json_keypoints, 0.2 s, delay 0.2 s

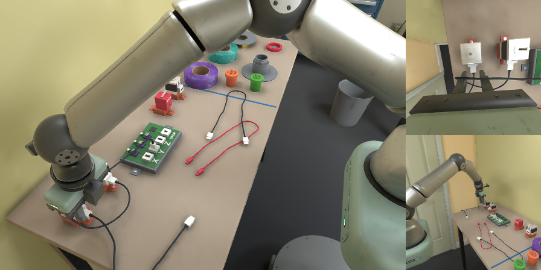R 645 300 65, 17 0 -98, 0 -100 0, 29. Camera 300 488 578, 28 -66 -70, -92 -38 -1
{"arm": {"points": [623.9, 299.8, 183.3, 644.8, 324.1, 65.1, 644.9, 275.4, 65.1]}}

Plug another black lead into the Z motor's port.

{"arm": {"points": [584.4, 307.7, 230.3, 617.4, 315.4, 112.6, 604.8, 268.4, 116.1]}}
